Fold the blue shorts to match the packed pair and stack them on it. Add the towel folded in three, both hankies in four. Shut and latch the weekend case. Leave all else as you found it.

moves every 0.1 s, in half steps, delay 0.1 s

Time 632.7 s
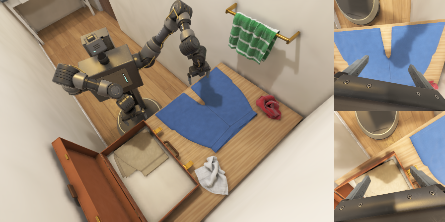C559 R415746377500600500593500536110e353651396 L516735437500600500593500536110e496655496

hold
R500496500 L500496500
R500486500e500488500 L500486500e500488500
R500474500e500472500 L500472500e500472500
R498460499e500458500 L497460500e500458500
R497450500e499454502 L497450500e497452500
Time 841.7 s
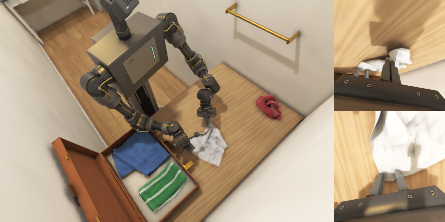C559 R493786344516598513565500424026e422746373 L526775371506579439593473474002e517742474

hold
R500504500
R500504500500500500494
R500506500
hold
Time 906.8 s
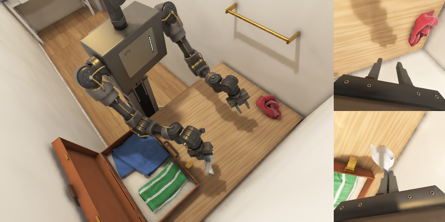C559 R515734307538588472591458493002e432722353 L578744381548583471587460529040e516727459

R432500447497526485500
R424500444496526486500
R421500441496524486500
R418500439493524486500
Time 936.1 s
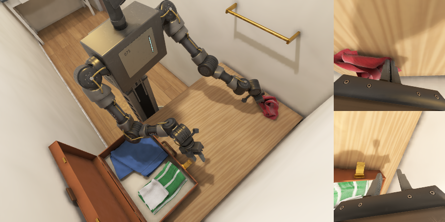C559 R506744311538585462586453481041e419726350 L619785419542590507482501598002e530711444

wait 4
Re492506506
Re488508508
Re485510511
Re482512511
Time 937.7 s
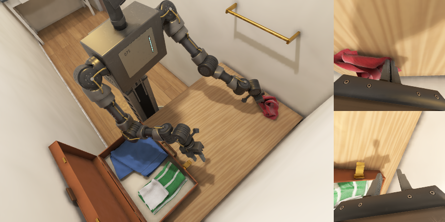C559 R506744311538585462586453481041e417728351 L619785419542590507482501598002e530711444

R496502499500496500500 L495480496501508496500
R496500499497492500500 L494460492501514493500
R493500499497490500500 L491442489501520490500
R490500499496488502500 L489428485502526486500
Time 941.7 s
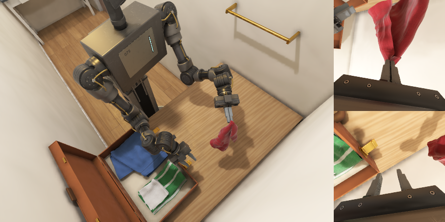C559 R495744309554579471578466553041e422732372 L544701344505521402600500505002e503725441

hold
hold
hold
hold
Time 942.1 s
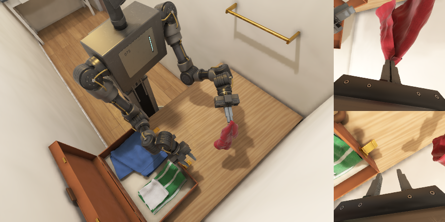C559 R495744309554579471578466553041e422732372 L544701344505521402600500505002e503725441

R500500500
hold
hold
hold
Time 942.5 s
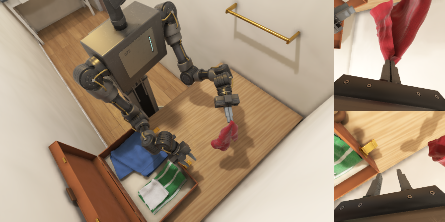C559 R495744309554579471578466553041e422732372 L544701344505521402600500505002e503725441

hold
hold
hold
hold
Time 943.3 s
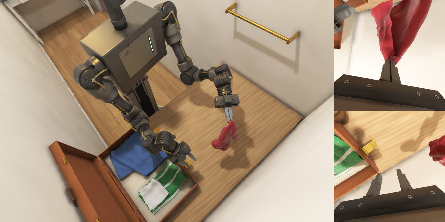C559 R495744309554579471578466553041e422732372 L544701344505521402600500505002e503725441

hold
hold
hold
hold
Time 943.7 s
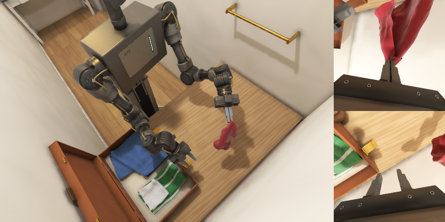C559 R495744309554579471578466553041e422732372 L544701344505521402600500505002e503725441

hold
hold
hold
hold
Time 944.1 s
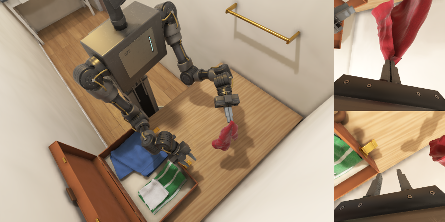C559 R495744309554579471578466553041e422732372 L544701344505521402600500505002e503725441

hold
hold
hold
hold
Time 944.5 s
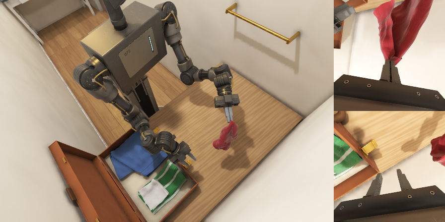C559 R495744309554579471578466553041e422732372 L544701344505521402600500505002e503725441

hold
R502498501497496497500 L500498500
R502498501493492496500 L500494500
R503496500488488492500 L500490500497502500500
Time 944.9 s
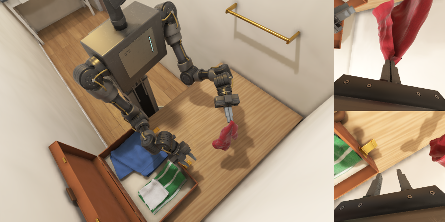C559 R495744309555578471577466554041e422732372 L544701344505521402600500505002e503725441

R504496501485486490500 L498486499
R506494502482482484500 L500484500
R508492506480480483500 L500480500
R508490509479478482500 L500480500497500500500
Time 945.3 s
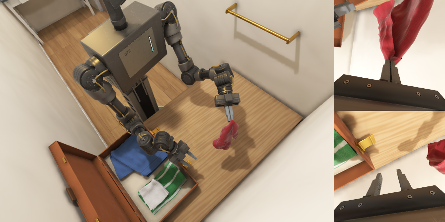C559 R496743309564570469568467566041e412734368 L544699344504520402600501504002e504725440

R509486511477478483500 L499480502e513498506
R511486509477478483500 L499480502497500500500e519498511
R512486510477478483503 L500478500e522496511
R514486512477478483500 L501478498497502500500
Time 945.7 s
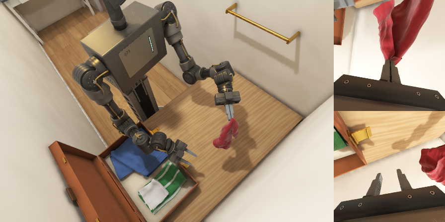C559 R498741311576558469554472580041e401736366 L544695344504519402600501504002e507724441

R512486513477478483500 L500478500496502499500
R514484514479478482500 L500480500
R514484514479478482500 L500478500
R514482514479478482500 L500476500497500500500
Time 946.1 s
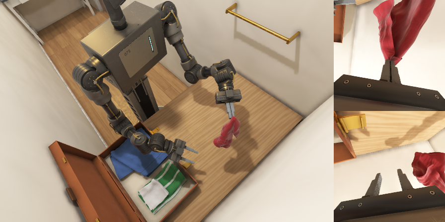C559 R501738314586544474538480590044e395737366 L544690344504517402600500504002e509723441

R514482514477478483500 L502476501
R514482517477478483500 L502478501497502500500
R514482517477478483500 L500478500
R514482520480478480500 L500478500
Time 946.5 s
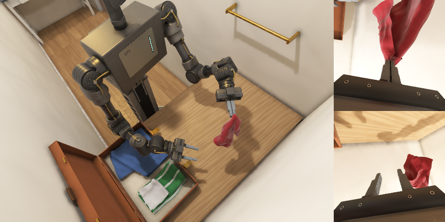C559 R504734317594530482522491597044e392737365 L544686344503515401600501503002e512721440

R516480519483480480500 L500476500497500500500e519492503
R516480519491482477500 L500476500e523492509
R517476520499482473500 L499476502e526492509
R517474523505482470500 L500476500498502499500
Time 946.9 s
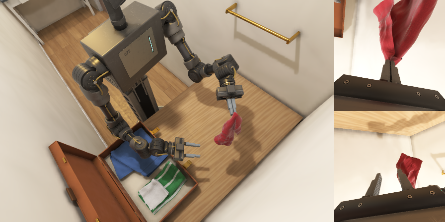C559 R507730320599514493508499600044e391736363 L544681344503514401600501503002e515719440

R519472524505482470500 L500476500
R520472525503482469500 L500476500
R519472527503482469500 L500474500497500500500e522488505
R521470528505482470500 L500474500e528486511
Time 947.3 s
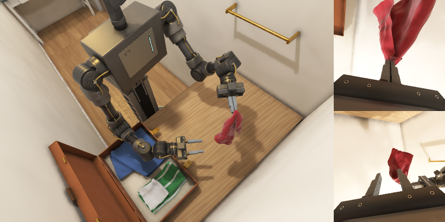C559 R511725325600496504496496600044e394736361 L544677344502514401600500502002e519717440

R522468529505482470500 L502474501e529484509
R525466532505482470500 L500474503498502499500
R525466532505482470500 L500472500
R524466531505482470500 L498472499497502500500
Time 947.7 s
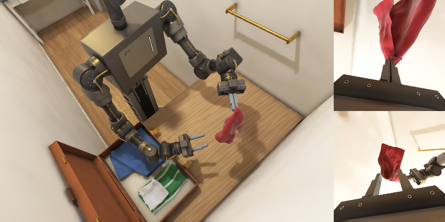C559 R516718331595473517481496598044e400735359 L545671344502512401600500502002e524714441

R524466531505482470500 L498474499
R521468528503484471500 L500476500
R519470527502486476500 L502478501e525484505
R514478520501490483500 L502482501e527486512
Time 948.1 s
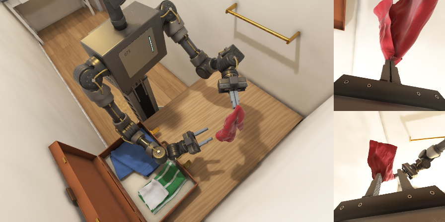C559 R520712337585454526470498595044e409732355 L544666344501511401600501501002e527711440

R511484515502492488500 L500486500e522488511
Le510494506
R500496503500498497500
hold
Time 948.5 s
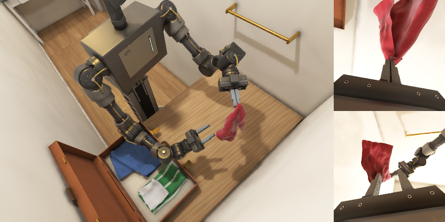C559 R522709339580447530465499594044e414729353 L545664344501511401600501501002e531709441

hold
hold
hold
hold
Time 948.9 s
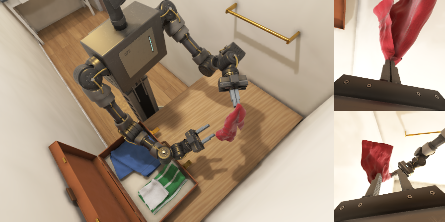C559 R522709339580447530465500594044e414729352 L545664344501511401600501501002e531709442

R500500500
hold
hold
hold
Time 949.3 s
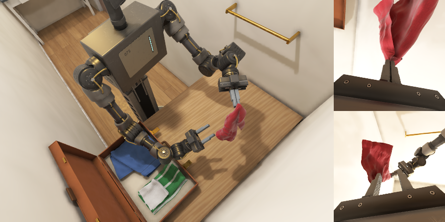C559 R522709339580447530465500594044e414729352 L544664343501511401600501501002e531709442

hold
hold
hold
hold
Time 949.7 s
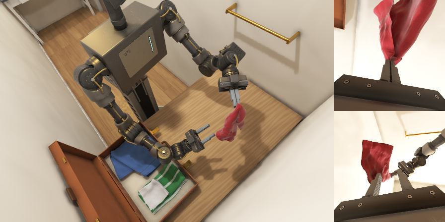C559 R522709339580447530465500594044e414729352 L545664344501511401600501501002e531709442

hold
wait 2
R504496498
R510492495
R518488491
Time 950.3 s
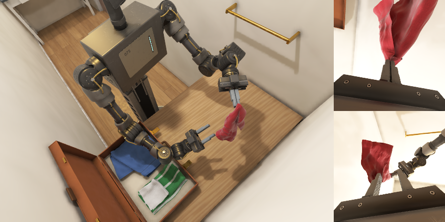C559 R523709339580447530465500594044e414729352 L544664344501511401600501501002e531709442

R523484488
R529480491
R529478493
R530476499
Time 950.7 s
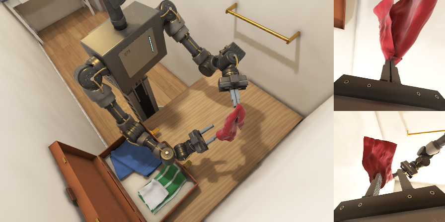C559 R528706337580447530465500594044e418727350 L545664343501511401600501501002e531709442

R531474503
R533474507
R531476510
R529478512
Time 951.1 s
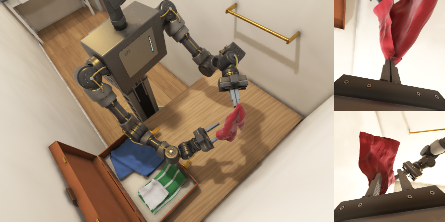C559 R534701338579447530465500594044e423724349 L544664344501511401600501501002e531709442

R525480514
R519484511
R513490509
R508494506
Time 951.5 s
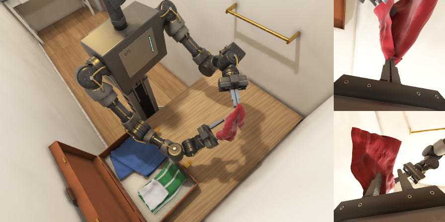C559 R539697340580447530465500594044e427723351 L545664344501511401600501501002e531709442

hold
hold
hold
R498500499500500500489
hold
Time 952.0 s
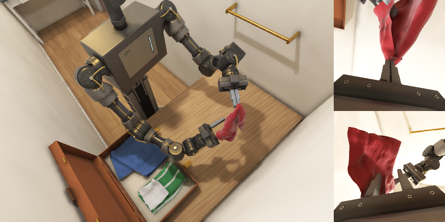C559 R539697341580447530465500594044e428723351 L544664343501511401600501501002e531709442

hold
hold
R500498500500500500489
hold
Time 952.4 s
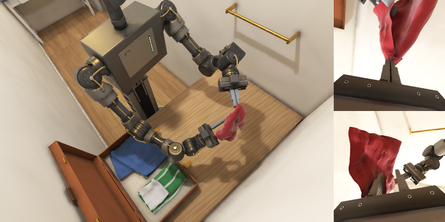C559 R539697340580447530465500594026e428723351 L545664343501511401600501501002e531709442

hold
hold
R499500502500500500489
hold
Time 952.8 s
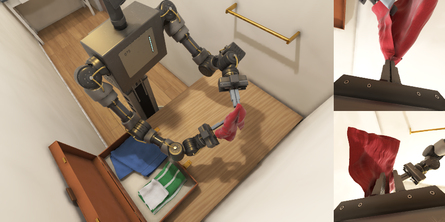C559 R539696340580447530465500594015e428723351 L545664344501511401600501501002e531709442

hold
R500500500
R500500500500500500495
R500500500500500500495
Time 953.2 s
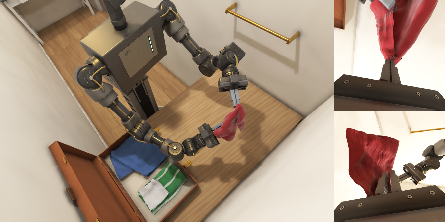C559 R539697341580447530465500594004e428723351 L544664344501511401600501501002e531709442

R500500500500500500495
hold
hold
hold
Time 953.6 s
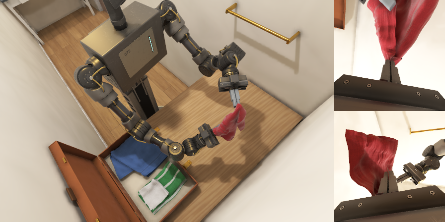C559 R539697340580447530465500594002e428723351 L544664344501511401600501501002e531709442

hold
hold
hold
hold
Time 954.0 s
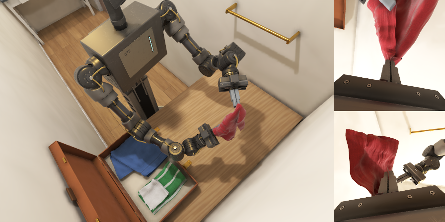C559 R539697340580447530465500594002e428723351 L545664344501511401600501501002e531709442

hold
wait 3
R497500497500502503500 L502502501500500503500
R495500496499504507500 L502504501502498504500
R492502494497506513500 L503508503502494507500
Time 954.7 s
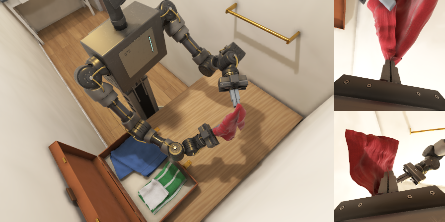C559 R539697340580447530465500594002e428723351 L545664344501511401600501501002e531709442

R489504491496508517500 L503510503502492510500
R488506487495510522500 L506512502504492514500
R486506486495510525500 L507514501505490515500
R486506486494512526500 L508516499507488514500
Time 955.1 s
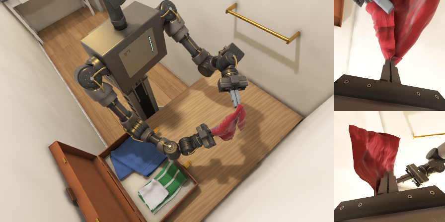C559 R538697339586456527469499595002e423726354 L545666344505513401600506505002e530710442

R485506484495512527500e478514513 L508520499507488514500
R486506486494512526500 L510518501505490515500
R488506487494512526500 L510520501505490515500
R489506485494512526500 L511520499505488515500
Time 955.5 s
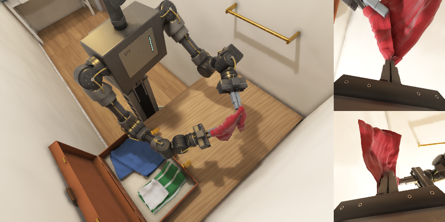C559 R534699336595476520478497598002e419729356 L547670344511519402598517514002e529710441

R489506485495512527500 L511522496505488515500
R489508488495512525500 L510520495505488515500
R491508489494512526500 L508522496505488515500
R492508491494512526500 L508522496505488515500
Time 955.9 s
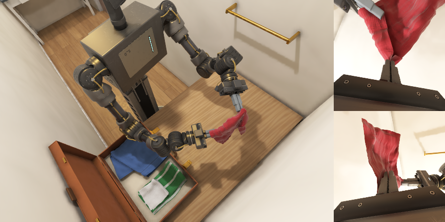C559 R532700333599494513487498599002e416729354 L550674343516524404594526523002e528711440

R494504492494512526500 L510524498505490515500
R494506492492514525500 L511524496503488518500
R496504489489516522500 L511526496503484521500
R498504487489518519500 L511526493502482523500
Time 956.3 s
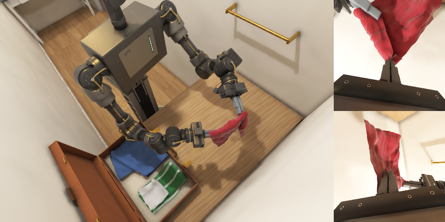C559 R531701331599510506494500600002e416729352 L551678343520528406589534530002e526712439

R499504486487518518500 L509526492501482524500
R501504483487518518500 L511526493501484524500
R504504480486518520500 L512528492503484524500
R505504478488518521500 L513528490503482524500
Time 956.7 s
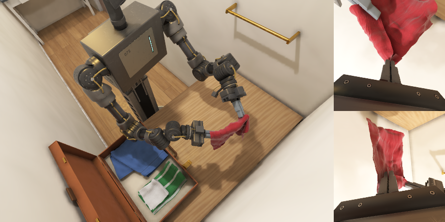C559 R530702328596525491507510599002e418728352 L554684341527534410577549541002e522714437

R507504477488518521500 L513530490502482523500
R508502475486518520500 L513530490502482523500
R509502474486518520500 L515530489502482523500
R509502474487518518500 L515532489501482524500
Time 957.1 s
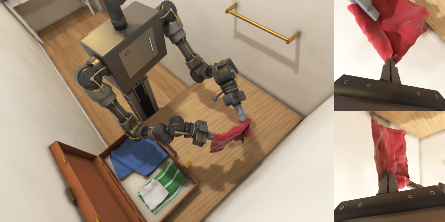C559 R532703323590537477517520597002e422726351 L556690339531540414563559550002e518715435

R509504471487518518500 L515534489501484524500
R509502471486518520500 L514534486501484524500
R511502472486518520500 L514532486502484523500
R509502474487518518500 L512530486503484521500
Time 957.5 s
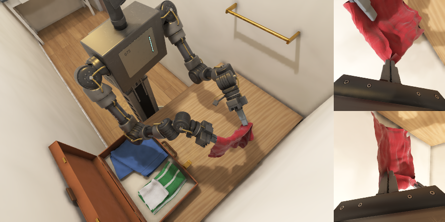C559 R534704318581545463525531592002e425721344 L559696337533547418546568557002e516715434

R509502477490514515500 L512526489503486518500
R508500481492510512500 L509520492501488514500
R505500488495508509500 L507514495499492510500
R502500494 L504508498
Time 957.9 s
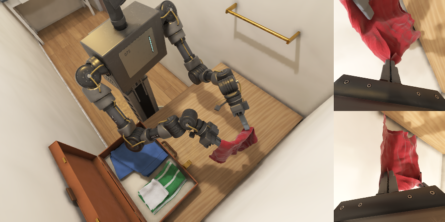C559 R536704313572551452529540587002e428713333 L562702334535553422531572562002e515715433

hold
hold
hold
hold
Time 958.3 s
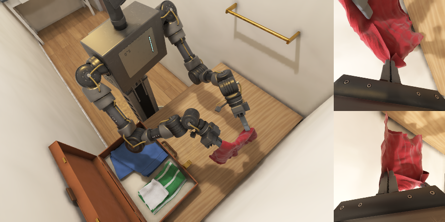C559 R536704312570552450530542586002e429711332 L562703334535553423528573563002e515715433

hold
hold
hold
hold
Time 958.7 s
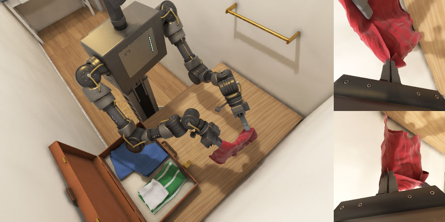C559 R536704312570552450530542586002e429711332 L562703334535553423528573563002e515715433

hold
hold
hold
hold
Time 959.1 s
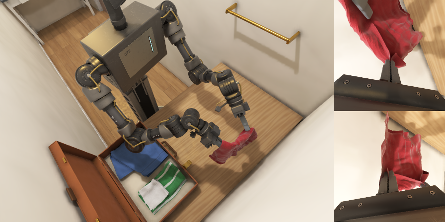C559 R536704312570552450530542586002e429711332 L562703334535553423529573563002e515715433

hold
hold
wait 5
R501502496500500503500 L503504497503500503500
R501506490502502504500 L505508494506498502500
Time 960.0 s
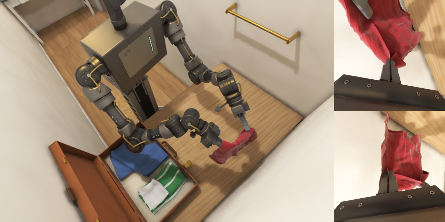C559 R536704312570552450530542586002e429711332 L562703334535553423529573563002e515715433

R503514484504502508500 L509514489509498502500
R504518477507502511500 L514520486512498502500
R506522471508502515500 L520526483516498503500
R506524468510502516500 L523528483517498504500
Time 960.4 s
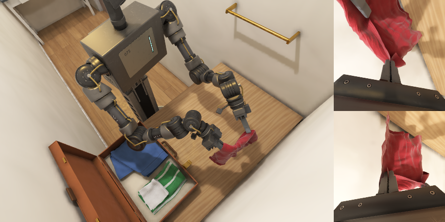C559 R537707310567556451529541587002e431712335 L564706331534558426527570566002e517712431

R506526465509502518500 L523530483519498506500
R504526464509502518500 L524530484519496506500
R501522464507504516500 L523526485519496503500
R499520467507504514500 L522524490517496501500
